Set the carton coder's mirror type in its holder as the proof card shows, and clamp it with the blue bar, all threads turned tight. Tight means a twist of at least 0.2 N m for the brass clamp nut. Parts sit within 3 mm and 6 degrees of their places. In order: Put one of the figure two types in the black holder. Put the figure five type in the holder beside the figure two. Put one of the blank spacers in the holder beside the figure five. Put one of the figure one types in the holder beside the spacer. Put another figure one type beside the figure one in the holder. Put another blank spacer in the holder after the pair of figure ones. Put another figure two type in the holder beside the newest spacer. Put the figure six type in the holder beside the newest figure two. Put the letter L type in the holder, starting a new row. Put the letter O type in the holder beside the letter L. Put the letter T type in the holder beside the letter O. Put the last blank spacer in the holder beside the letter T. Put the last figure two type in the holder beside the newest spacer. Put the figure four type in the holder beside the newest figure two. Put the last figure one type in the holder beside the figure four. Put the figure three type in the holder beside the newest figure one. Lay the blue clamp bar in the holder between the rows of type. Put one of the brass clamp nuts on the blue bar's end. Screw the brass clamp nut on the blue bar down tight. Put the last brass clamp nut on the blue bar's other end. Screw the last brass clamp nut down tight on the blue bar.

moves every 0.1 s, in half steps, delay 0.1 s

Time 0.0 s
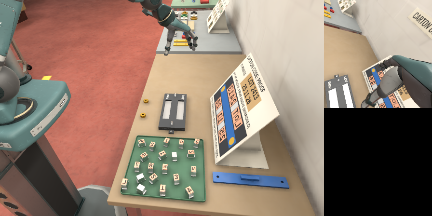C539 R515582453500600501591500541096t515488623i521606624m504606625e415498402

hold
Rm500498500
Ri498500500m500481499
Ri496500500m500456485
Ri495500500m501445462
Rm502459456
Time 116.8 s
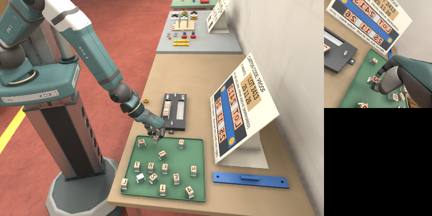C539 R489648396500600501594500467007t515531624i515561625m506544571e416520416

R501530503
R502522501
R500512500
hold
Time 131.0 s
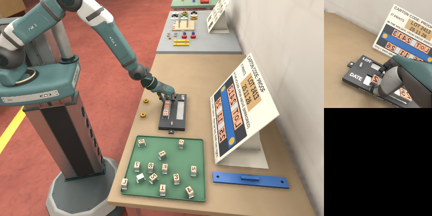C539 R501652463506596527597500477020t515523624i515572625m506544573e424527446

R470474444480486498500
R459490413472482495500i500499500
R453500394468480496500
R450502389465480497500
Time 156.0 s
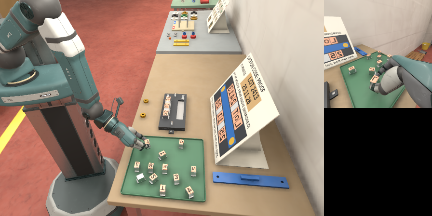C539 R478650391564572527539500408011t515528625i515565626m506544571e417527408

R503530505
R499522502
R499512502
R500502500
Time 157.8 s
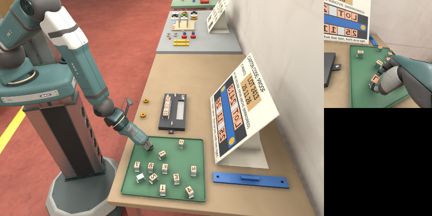C539 R480655392526593524567500426011t515529625i515565626m506544571e417524410

R505500504480466516500
R503500503486478510500
R501502503
R500502500
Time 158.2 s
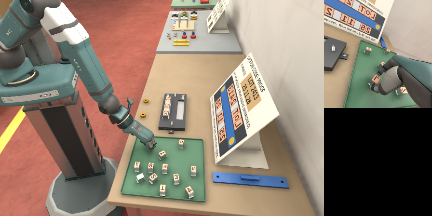C539 R480656392511598514582500442011t515529625i515565626m506544571e417524411

R500502500500500500500
hold
hold
R500496500
R500490500
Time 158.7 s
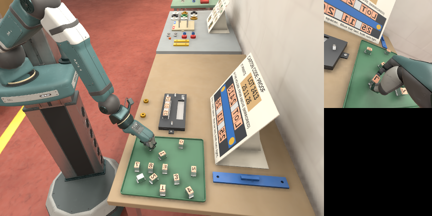C539 R480656392510598514582500443011t515529625i515565626m506544571e417524411

R500486500
R498484499
R498476499
R500468500
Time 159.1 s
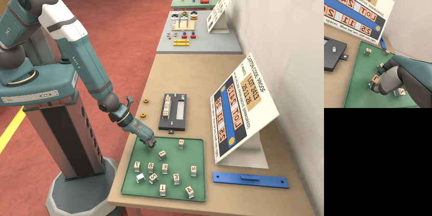C539 R480653392510598514582500443011t515529625i515565626m506544571e416522412

R500466500
R500466500499498502500
R502474501496490507500
R503482503492482512500
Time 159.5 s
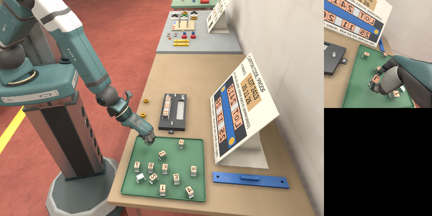C539 R480646392509599514583500444011t515529625i515565626m506544571e412517413

R503488503491480516500
R504488501491478516500
R504494501491476516500
R504498501490474518500
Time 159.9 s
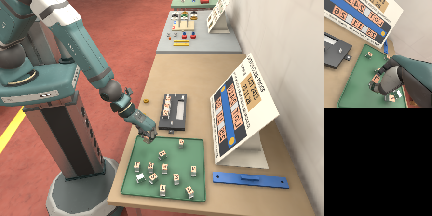C539 R480644392497600507590506457011t515529625i515565626m506544571e411515414

R503502503492474518500
R503500503492474516500
R503502503491472516500
R503502503492472516500
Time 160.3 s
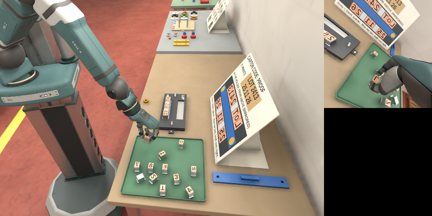C539 R480644392484599499595515473011t515529625i515565626m506544571e412516415

R503502503492472516500
R503502503492472516500
R501502503493472515500
R501502503495472515500
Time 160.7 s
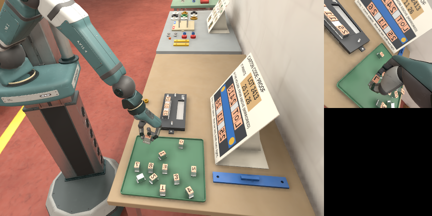C539 R481644393474596489596525492011t515529625i515565626m506544571e414517415

R501500503495470515500
R503502503495470515500
R503502503495470515500
R501502503497470516500
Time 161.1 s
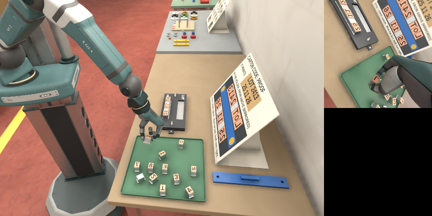C539 R481645393467592479593536511011t515529625i515565626m506544571e416520416

R501502503498470514500
R499502504498470514500
R499502502498470514500
R501502503498470514500
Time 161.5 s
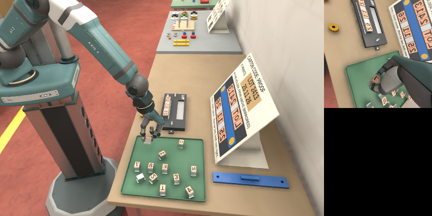C539 R481645393463588469584546530011t515529625i515565626m506544571e418522416

R501502503500470513500
R499502502500470513500
R499502502500470513500
R499502502500470513500
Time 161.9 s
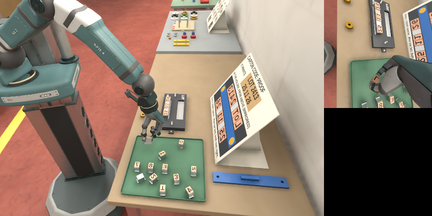C539 R481645393463584460571553546011t515529625i515565626m506544571e420525416

R499504502502470513500
R499502502502470513500
R499502502502470513500
R497502501502468513500
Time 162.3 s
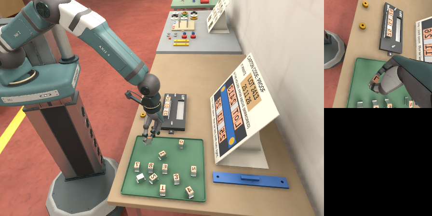C539 R481646393464581453554559560011t515529625i515565626m506544571e422528417

R497502501504470512500
R497502501504470512500
R497502501504470512500
R499500502506470513500
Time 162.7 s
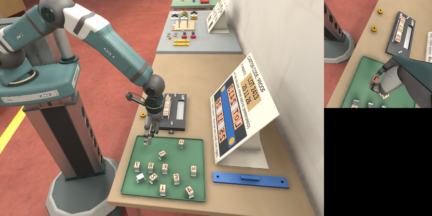C539 R481646393469579448534561572011t515529625i515565626m506544571e424532417

R499500502506470513500
R497502501506468513500
R497502501507470511500
R497502501507470511500
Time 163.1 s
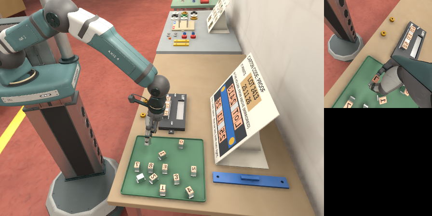C539 R481647393474579445511559580011t515529625i515565626m506544571e426535417

R498500499509470511500
R500500500509472511500
R497502501506482508500
R499500502
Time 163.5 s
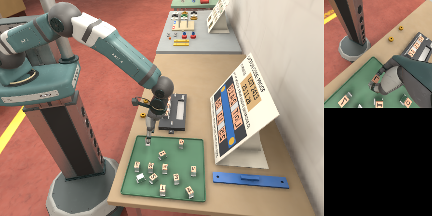C539 R481647393479581445490554583011t515529625i515565626m506544571e427539417

hold
hold
R498500499503488503500
R498500499508476507500
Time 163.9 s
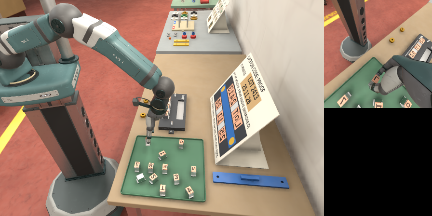C539 R481647393479581445488554584011t515529625i515565626m506544571e428540417

R498500499511472510500
R498502499513470513500
R498500499513470511500
R498502499513472511500
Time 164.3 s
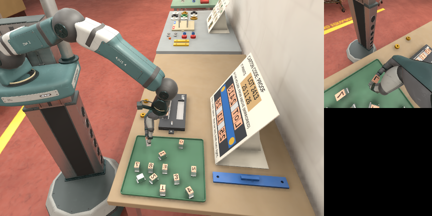C539 R481647393485584448467545583011t515529625i515565626m506544571e429543417

R500500500514472509500
R500500500516472509500
R499500497516472509500
R499500497516474509500
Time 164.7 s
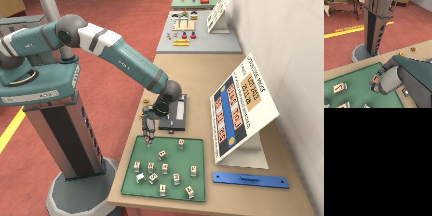C539 R481647393489588455448533578011t515529625i515565626m506544571e430547416

R498500499516474509500
R500500500518474510500
R501502498518474510500
R501502498520474509500
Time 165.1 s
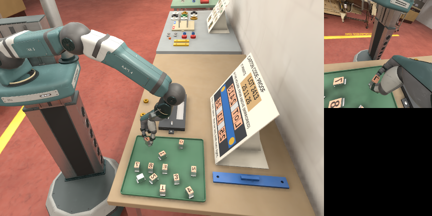C539 R481648393490593464432520570011t515529625i515565626m506544571e432553415

R499500497520474509500
R498502499520476509500
R501506498515482505500
R501512498511488504500
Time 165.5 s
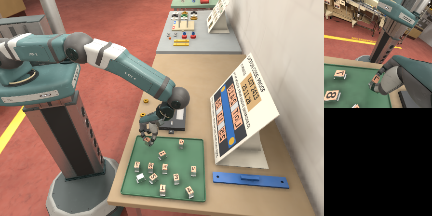C539 R480648393490597476419506559011t515529625i515565626m506544571e433560414

R500516500509490503500
R500516500508492503500
R500516500504494501500
R500516500502498501500
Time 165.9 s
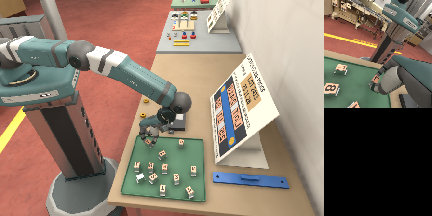C539 R481652393489598482415501553011t515529625i515565626m506544571e433566413

R500516500
R500516500
R499512502
R500506500
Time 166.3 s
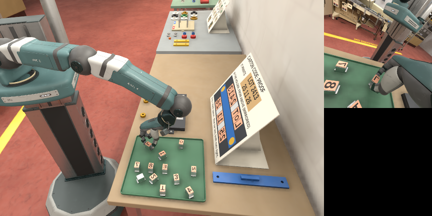C539 R480655393489598482415500553011t515529625i515565626m506544571e433570413

R500504500
hold
R500502500
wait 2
Rt500501500i501498500
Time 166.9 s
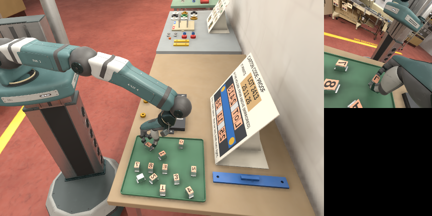C539 R481656393489598482415500553011t515529625i515565626m506544571e433571413

Rt500499500i500499500
Rt500498500i500502500
Rt500496500i500505500
Rt500493500i500508500m500500501
Rt500495500i500506500m500500502
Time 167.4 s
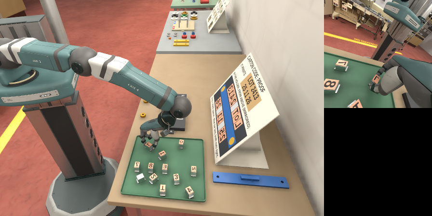C539 R481656393489598482415500553014t515526625i515567626m506544571e433572413

Ri500502500
Rm500500502
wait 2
Rm500500501
hold
R500496500
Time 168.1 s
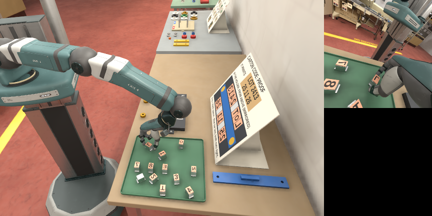C539 R481656393489598482415500553021t515522625i515572626m506543574e433572413

R500490500
R498486499
R498484499
R500484500496504499500t501501500i500499500
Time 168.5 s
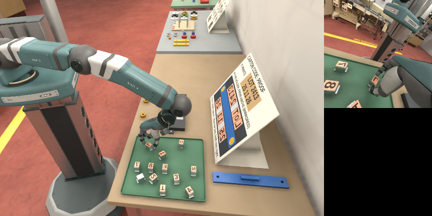C539 R480654393489598482415500553021t515522625i515572626m506543574e433570413

R499484502491510497500
R499484504487514496500
R499484504485516495500t500501500
R499486502483520494500
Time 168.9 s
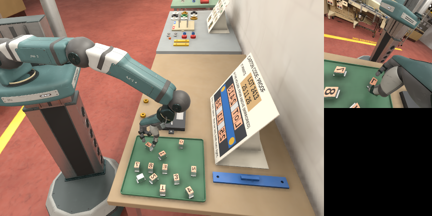C539 R481651393490597476419506559020t515522625i515571626m506543574e433564414

R500490500482522492500
R499494502482524492500
R499496502482526492500
R499496502482526492500
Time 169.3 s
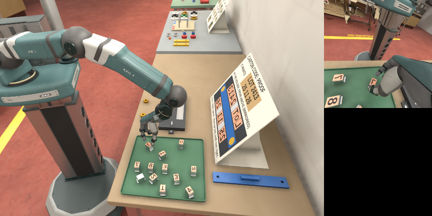C539 R481649393490593465431519569020t515523625i515571626m506543574e432556415

R499496502482526492500
R499496502482526490500
R500496500484528491500
R500498500484528491500
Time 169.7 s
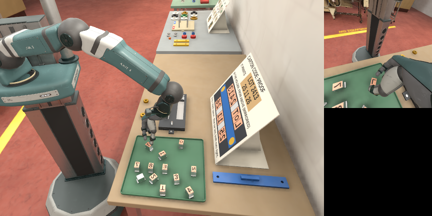C539 R481648393488589455447533578020t515523625i515571626m506543574e431550416

R500498500484528491500
R500498500486528491500
R500498500487528489500
R500500500487528489500
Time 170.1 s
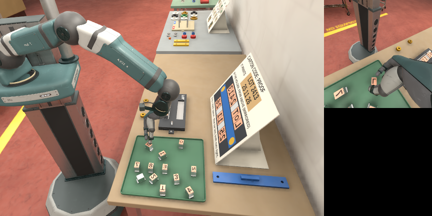C539 R481648393484584449466544583020t515523625i515571626m506543574e430545417

R500500500489528490500
R501498498489528490500
R501498498489528490500
R503498499489530488500
